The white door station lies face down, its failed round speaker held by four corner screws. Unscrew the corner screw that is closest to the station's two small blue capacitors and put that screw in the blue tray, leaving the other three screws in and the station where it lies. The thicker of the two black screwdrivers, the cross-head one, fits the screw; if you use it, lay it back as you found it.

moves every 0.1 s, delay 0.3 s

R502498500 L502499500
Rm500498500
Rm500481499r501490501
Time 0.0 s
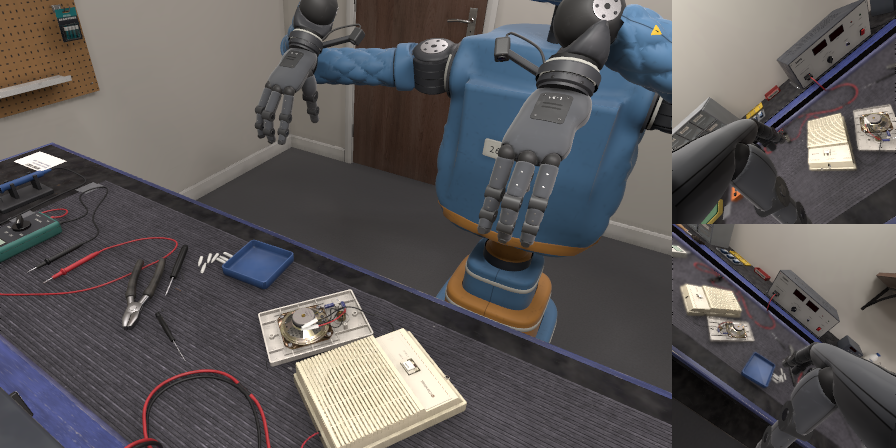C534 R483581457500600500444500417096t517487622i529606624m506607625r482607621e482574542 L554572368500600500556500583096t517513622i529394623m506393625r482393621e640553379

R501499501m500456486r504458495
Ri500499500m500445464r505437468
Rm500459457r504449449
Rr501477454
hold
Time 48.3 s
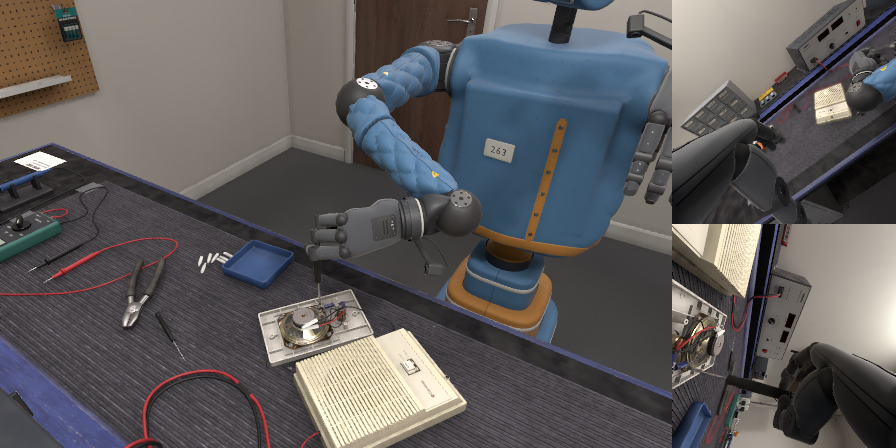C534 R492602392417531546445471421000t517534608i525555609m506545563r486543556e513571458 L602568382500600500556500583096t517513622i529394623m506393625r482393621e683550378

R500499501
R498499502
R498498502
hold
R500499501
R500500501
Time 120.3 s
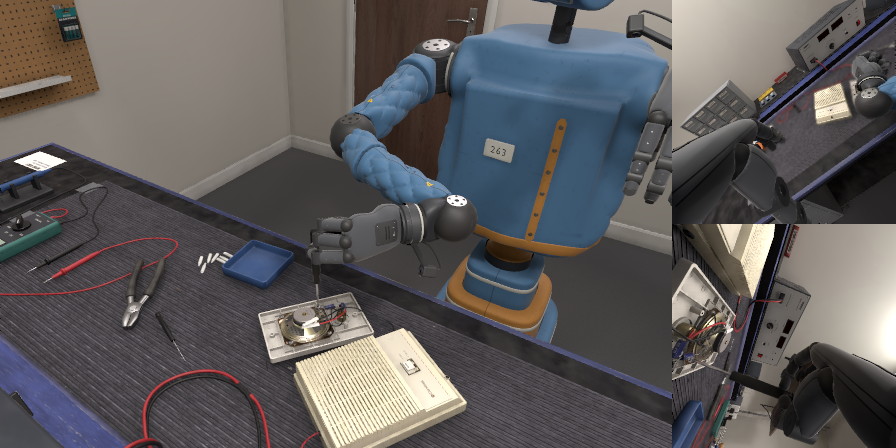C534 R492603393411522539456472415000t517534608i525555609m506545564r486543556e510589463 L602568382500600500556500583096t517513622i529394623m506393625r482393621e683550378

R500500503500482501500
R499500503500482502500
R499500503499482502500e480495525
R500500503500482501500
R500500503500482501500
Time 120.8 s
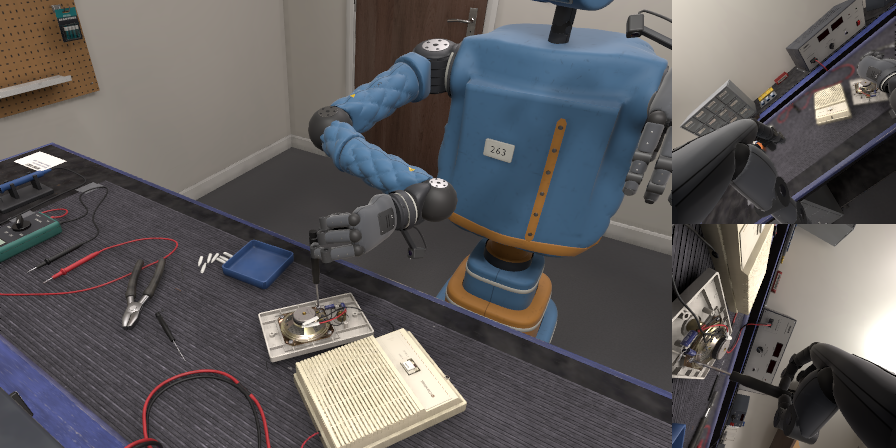C534 R491603393402520509485471406000t517535608i525555610m506545564r486543556e499589474 L602568382500600500556500583096t517513622i529394623m506393625r482393621e683550378

R500500502499482501500
R499500502499482502500
R499500503500482502500
R500500503500481501500
R500500502500481501500e489492527
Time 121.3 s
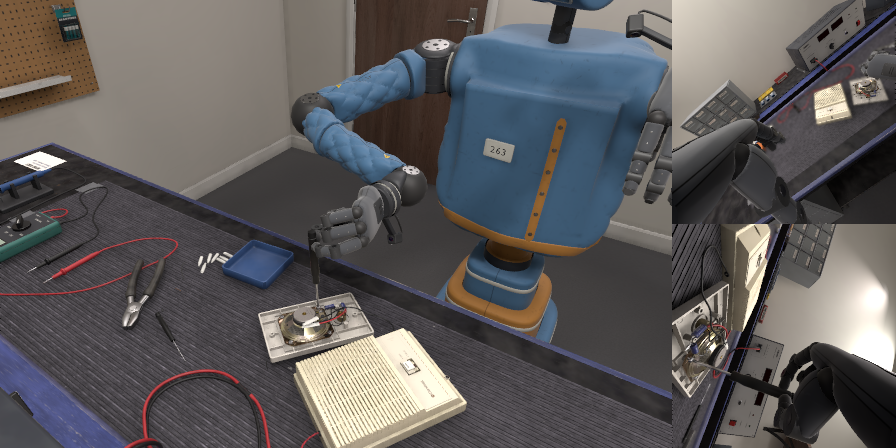C534 R491603392405517476518469407000t517535608i525556610m506545564r486543556e489587488 L602568383500600500556500583096t517513622i529394623m506393625r482393621e683550378

R499500502499482502500
R499500502499482501500
R500500502500481501500
R499500502500481502500i499485489
R499500502499482502500
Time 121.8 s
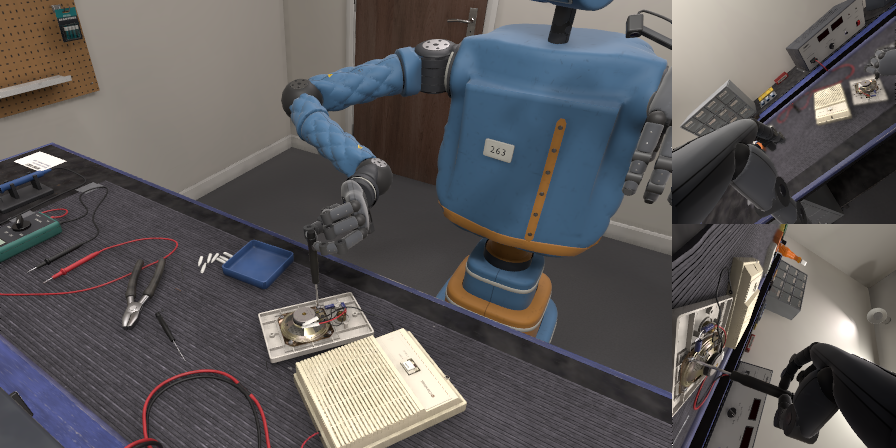C534 R491603392417514446549469418000t517535608i525556610m506545564r486543556e483584503 L602568383500600500556500583096t517513622i529394623m506393625r482393621e683551378

R499499501499482501500
R500499501500482501500e500507514
R500500501500485501500
R500500502500490501500
R500500502500492501500
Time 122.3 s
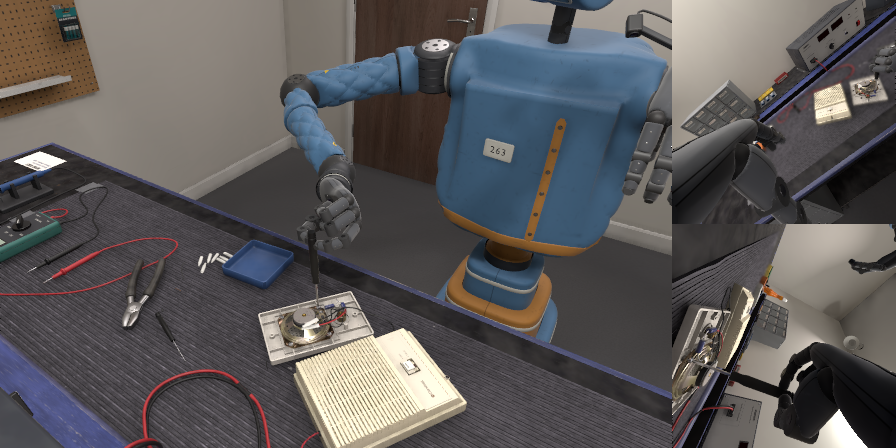C534 R491603391440511421574470440000t517535608i525556610m506545564r486543556e481585516 L602568383500600500556500583096t517513622i529394623m506393625r482393621e683550378

R500498501499493501500
R499500500500493501500
R499500500500492501500
R500499501500491501500e496481494
R501499501500490500500
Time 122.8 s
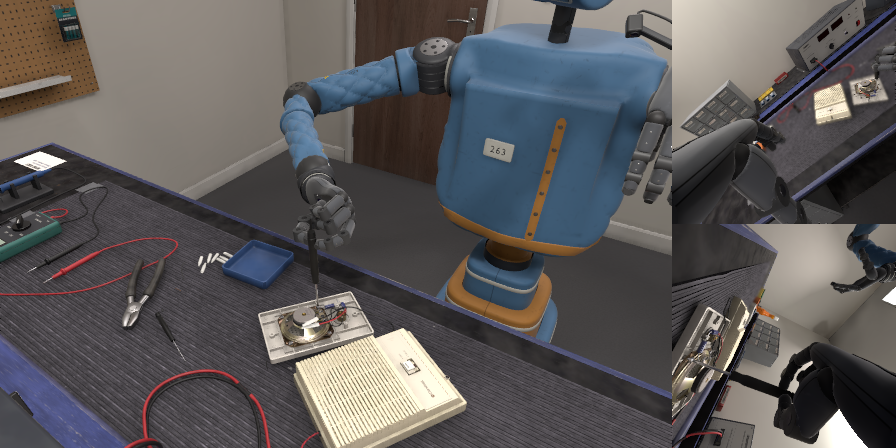C534 R491603391455509411584471454000t517535607i525556610m506545564r486543556e482591520 L602568383501600500556500583096t517513622i529394623m506393625r482393621e683550378

R501500501500487501500
R500499501500484502500
R500500501500482501500t503512495i499485488
R501500500500482501500
R500500500500482502500e504485471
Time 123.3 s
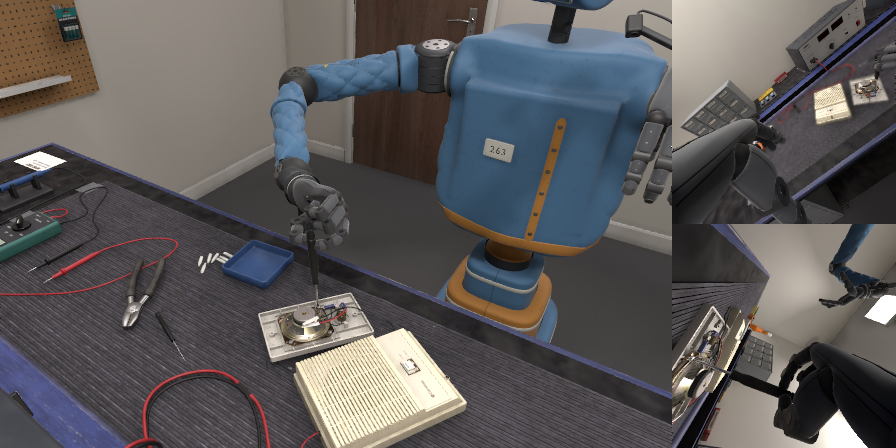C534 R491603391473508404592473472000t517535607i525556610m506545564r486543556e480581517 L602568383501600500556500583096t517513622i529394623m506393625r482393621e683550378

R499500500500482502500
R499499500500482502500e509492467
R500500500500482501500
R500499500500482501500
R500500499500483502500
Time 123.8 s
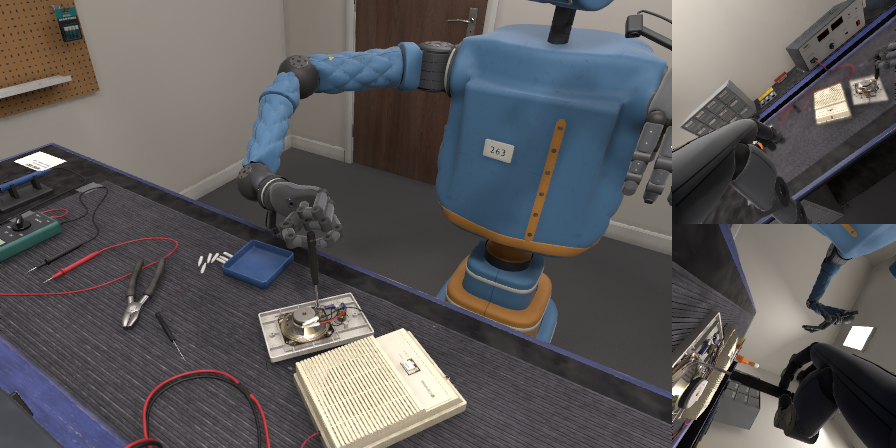C534 R492603391506507400597476504000t517535607i525556610m506545564r486543556e481572505 L602568383501600500556500583096t517513622i529394623m506393625r482393621e683551378

R501500499499487501500
hold
R502500501500499500500
hold
hold
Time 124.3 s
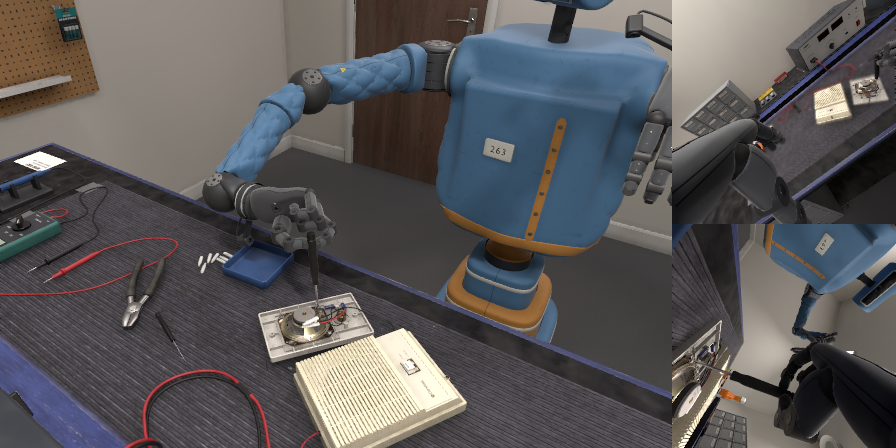C534 R492603390534508406592478532000t517535607i525556610m506545564r486543556e488574488 L602568382501600500556500583096t517513622i529394623m506393625r482393621e683550378

R501499500
R501497500i499484487
R501494500
R501492500e502496496
R501492500499501500500e502493497
R502493500499506500500t503508498i499488490m500500499
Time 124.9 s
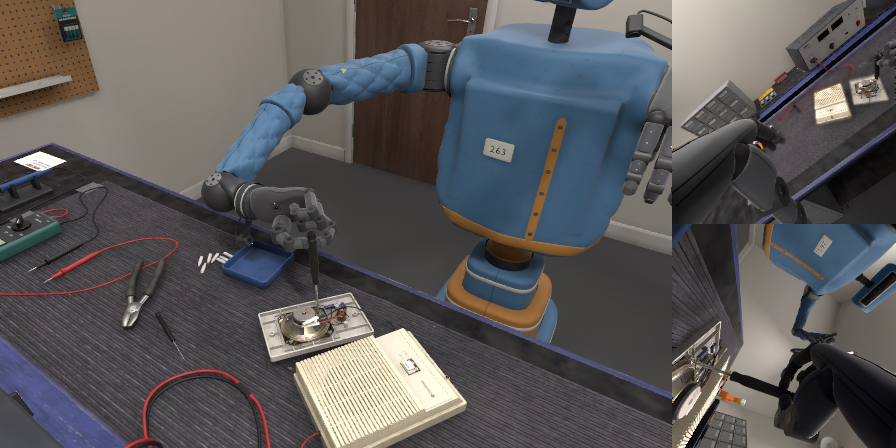C534 R492603390535508407592478532000t517535607i525556610m506545564r486543556e488574487 L602568383501600500556500583096t517513622i529394623m506393625r482393621e683550378

R503496501500512499500t503504498i500492493
R503496503500516499500t503505498i500491493
R503497503500519499500t502508497i499490493
R503497501501521499500t502510496i499489492
R503497501501523499500t502511496i499488492
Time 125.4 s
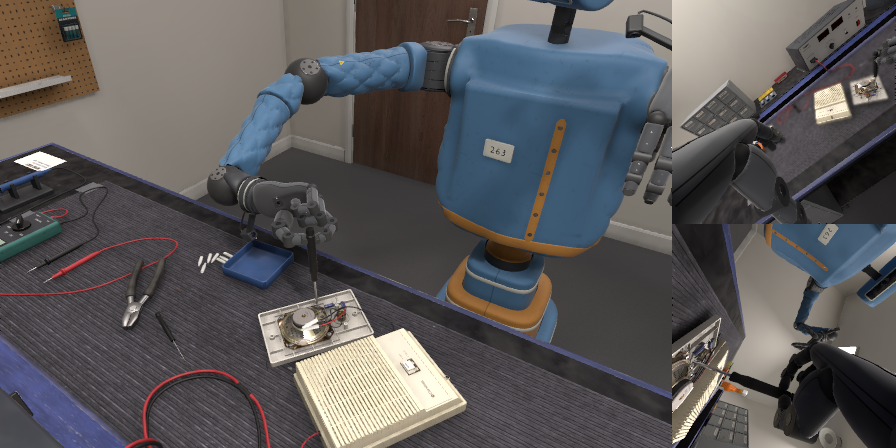C534 R492600390526508404595478523000t517534608i525555609m506545563r486543556e486569492 L602568382501600500556500583096t517513622i529394623m506393625r482393621e683550378

R503497501500525499500t503512495i499487491
R503498501501525499500t503514494i499486490
R503498501501518499500
R502499502500511499500
R501499501500509500500t503512495i499487491
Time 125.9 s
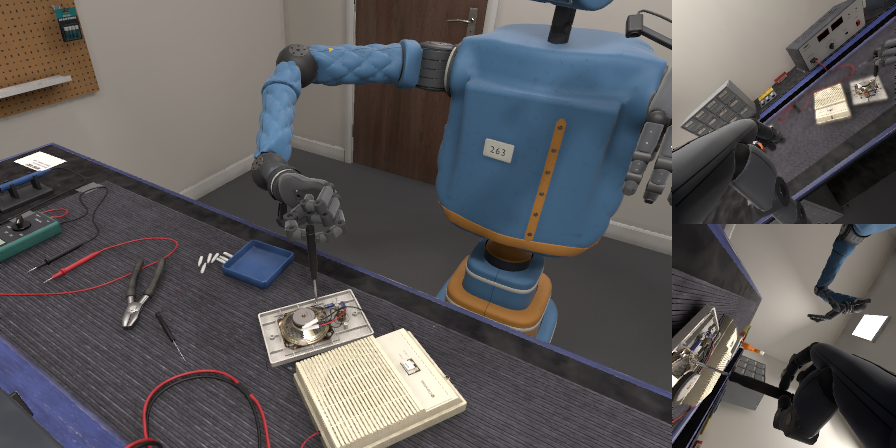C534 R492599390485508402595475483000t517534608i525555609m506545563r486543556e480568511 L602568383501600500556500583096t517513622i529394623m506393625r482393621e683550378

R501498500500508500500t502507497i499491493
R502498501500508500500t502506498i499492495
R502498501500508500500
R502498501500508500500e503519500
R503497500499509499500
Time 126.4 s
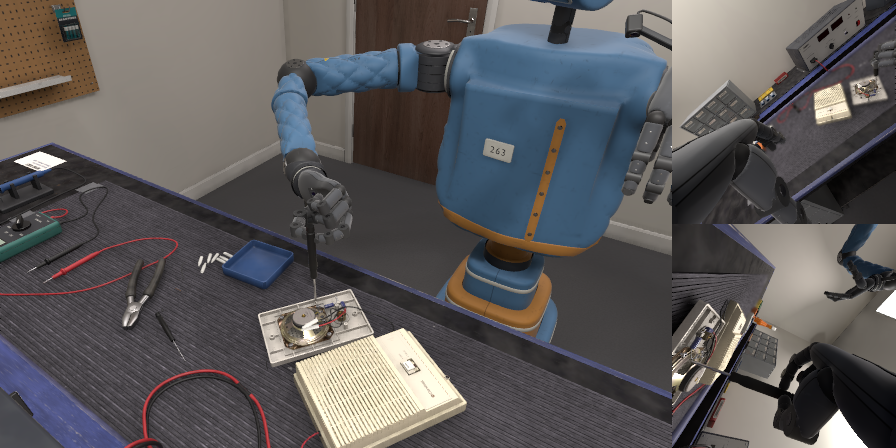C534 R492600390462510408588475460000t517534608i525555609m506545563r486543556e480577518 L602568383501600500556500583096t517513622i529394623m506393625r482393621e683550378

R503498500500512499500t502507497i499492494
R502498500500514500500
R501499500501514500500i499491494
R502499500501516499500t502506498i499492495
R502499500501523498500
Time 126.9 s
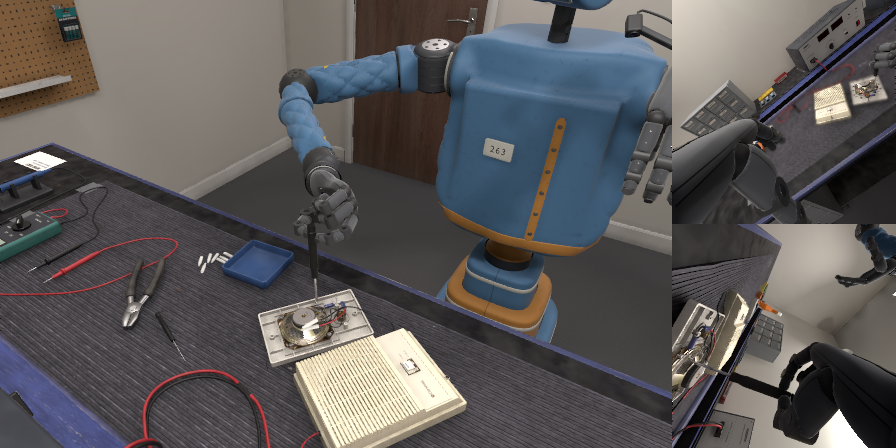C534 R492599390446511416579473445000t517534608i525555609m506545563r486543556e480581517 L602568383501600500556500583096t517513622i529394623m506393625r482393621e683550378

R502500499501529498500t502507497i499492494
R502500498501532499500t502509496i499490493e513502451
R503500499501532498500t503510496i499489492
R503499499501531498500t503511495i499488491
R502499499501530498500t503513494i499487490
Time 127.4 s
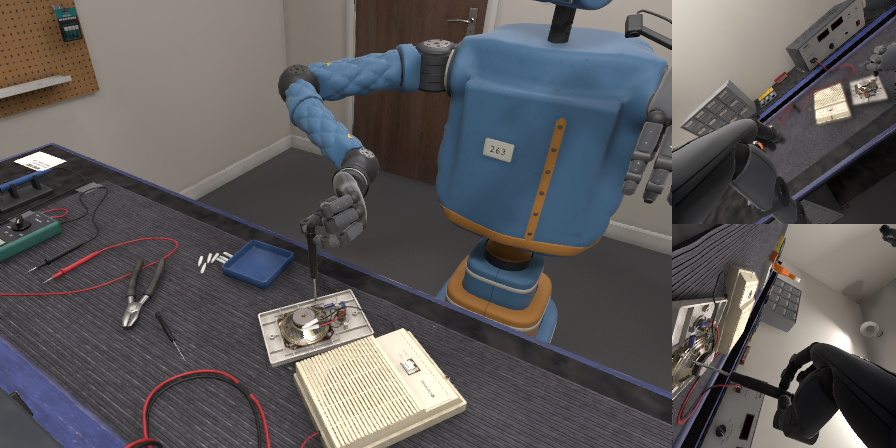C534 R491600390419514443553473419000t517534608i525555609m506545563r486543556e482577505 L602568383501600500556500583096t517513622i529394623m506393625r482393621e683550378

R501500498500529498500t503514494i499486490e529507454
R501501498500527498500
R501499499499525499500
R500500499500523499500
R500500499500521498500
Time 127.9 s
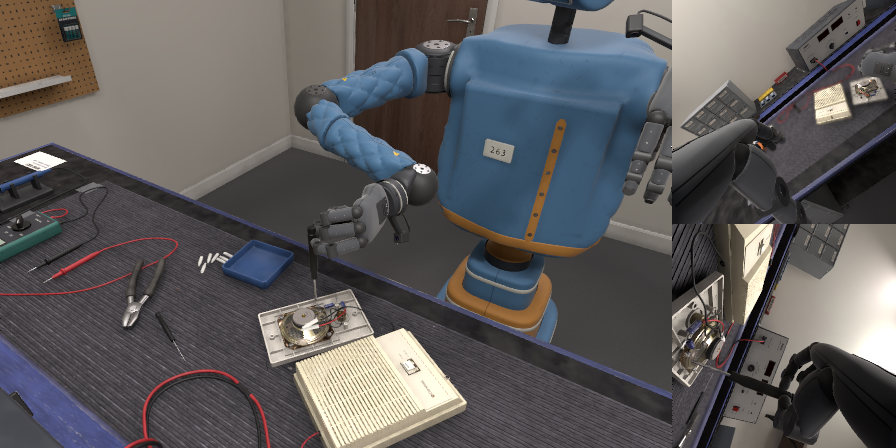C534 R491601391402518496500475403000t517534608i525555609m506545563r486543556e494581479 L602568383501600500556500583096t517513622i529394623m506393625r482393621e683550378

R500500500500519498500
R500500500500517499500t503509496i499490493
R500499500500513500500t502506498i499493495
R500499501499507500500
hold
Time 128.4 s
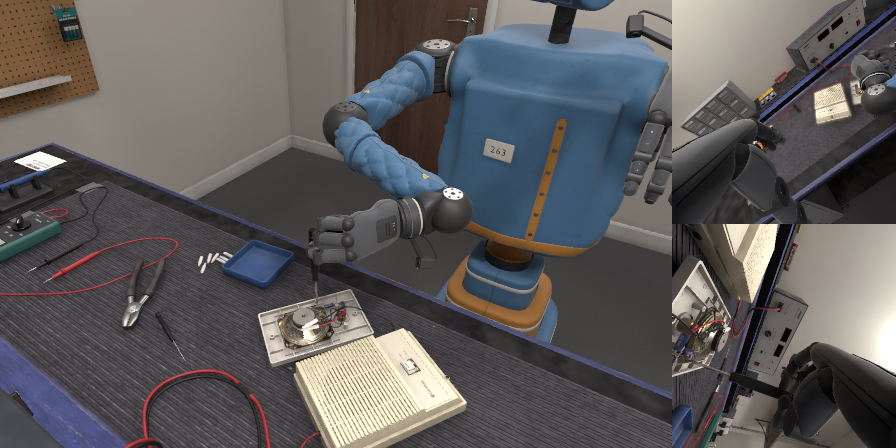C534 R491602392409521537459476412000t517534608i525555609m506545563r486543556e508584463 L602568382501600500556500583096t517513622i529394623m506393625r482393621e683550378

hold
hold
R501496499
R502494498
hold
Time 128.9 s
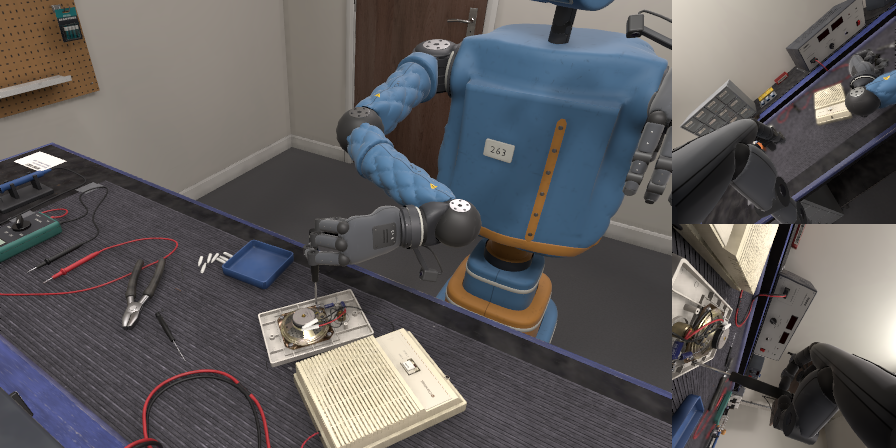C534 R491602392415521548448476418000t517534608i525555609m506545563r486543556e514585459 L602568382500600500556500583096t517513622i529394623m506393625r482393621e683550378

R500498501
hold
R500499501
hold
hold
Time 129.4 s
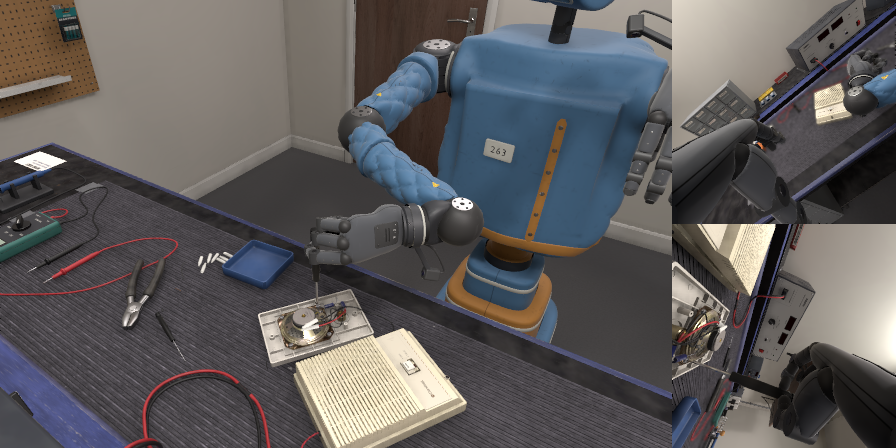C534 R492601391415521548448476418000t517534608i525555609m506545563r486543556e514584458 L602568382500600500556500583096t517513622i529394623m506393625r482393621e683550378

R500499502
R500500503
R500501503
R500501502
R501501502
R501501502
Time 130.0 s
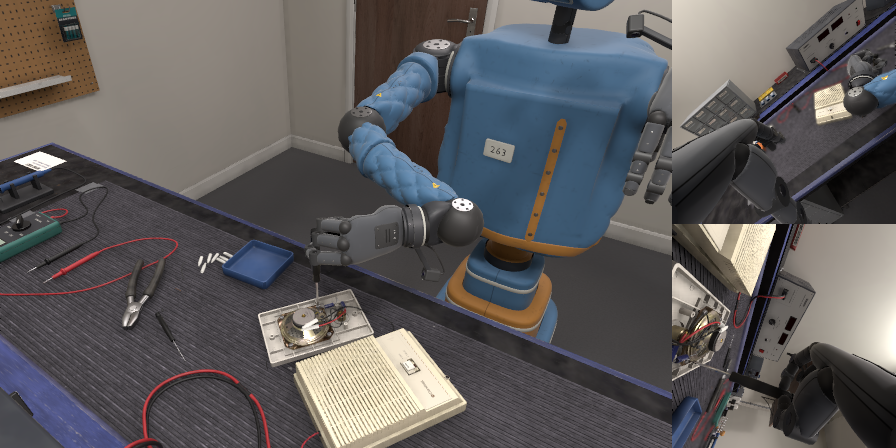C534 R492601391415521548448476418000t517534608i525555609m506545563r486543556e514584458 L602568382500600500556500583096t517513622i529394623m506393625r482393621e683550378

R500501502
R500501502
R500502502
R500502502
Rt502508496i499491494
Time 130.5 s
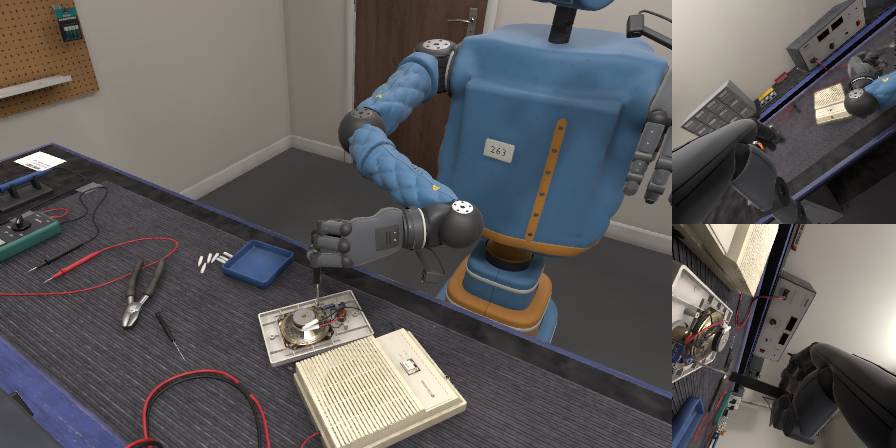C534 R492602391415521548448475418000t517534608i525555609m506545563r486543556e514585459 L602568382500600500556500583096t517513622i529394623m506393625r482393621e683550378

Rt503509496m500500501
Rt503511495i499489493
Rt503512495i499488492
Rt504514493i499486490
R500498501
